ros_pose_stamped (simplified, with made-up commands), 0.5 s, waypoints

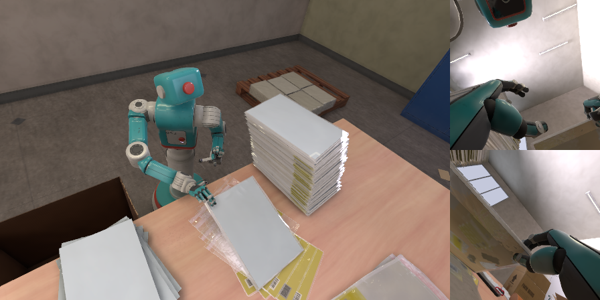R 501 176 829, 71 64 -28, 21 19 96, 2, tips 11 28 82, 16 40 83, 4 40 82, -7 29 37, -14 28 34. L 267 184 796, 95 3 31, 31 1 -95, 47, tips 10 -2 82, 16 -59 83, 4 -59 83, -6 -26 44, -14 -26 39. Camera 933 151 1531, -70 7 -71, 0 100 10
right_pose: {position: {x: 0.5007, y: 0.1765, z: 0.8295}, orientation: {x: 0.325, y: 0.731, z: 0.548, w: 0.245}}
right_gripper: {position: 0.0021}
right_thumb: {thumb_x: 0.0110, thumb_y: 0.0282, thumb_z: 0.0820}
right_index: {index_x: 0.0157, index_y: 0.0399, index_z: 0.0830}
right_middle: {middle_x: 0.0041, middle_y: 0.0403, middle_z: 0.0816}
right_ring: {ring_x: -0.0066, ring_y: 0.0286, ring_z: 0.0370}
right_little: {little_x: -0.0144, little_y: 0.0279, little_z: 0.0340}
left_pose: {position: {x: 0.2673, y: 0.1838, z: 0.7964}, orientation: {x: -0.424, y: 0.407, z: -0.563, w: 0.581}}
left_gripper: {position: 0.0471}
left_thumb: {thumb_x: 0.0096, thumb_y: -0.0023, thumb_z: 0.0820}
left_index: {index_x: 0.0157, index_y: -0.0592, index_z: 0.0828}
left_middle: {middle_x: 0.0042, middle_y: -0.0594, middle_z: 0.0828}
left_ring: {ring_x: -0.0065, ring_y: -0.0261, ring_z: 0.0438}
left_little: {little_x: -0.0137, little_y: -0.0255, little_z: 0.0391}

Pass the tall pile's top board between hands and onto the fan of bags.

right_pose: {position: {x: 0.5010, y: 0.1761, z: 0.7974}, orientation: {x: 0.348, y: 0.778, z: 0.478, w: 0.212}}
right_gripper: {position: 0.0000}
right_thumb: {thumb_x: 0.0109, thumb_y: 0.0361, thumb_z: 0.0790}
right_index: {index_x: 0.0144, index_y: 0.0354, index_z: 0.0814}
right_middle: {middle_x: 0.0038, middle_y: 0.0368, middle_z: 0.0799}
right_ring: {ring_x: -0.0067, ring_y: 0.0287, ring_z: 0.0368}
right_little: {little_x: -0.0142, little_y: 0.0279, little_z: 0.0341}
left_pose: {position: {x: 0.2673, y: 0.1839, z: 0.7963}, orientation: {x: -0.424, y: 0.407, z: -0.563, w: 0.581}}
left_thumb: {thumb_x: 0.0097, thumb_y: -0.0020, thumb_z: 0.0820}
left_index: {index_x: 0.0157, index_y: -0.0594, index_z: 0.0828}
left_middle: {middle_x: 0.0042, middle_y: -0.0596, middle_z: 0.0828}
left_ring: {ring_x: -0.0065, ring_y: -0.0262, ring_z: 0.0439}
left_little: {little_x: -0.0135, little_y: -0.0254, little_z: 0.0391}
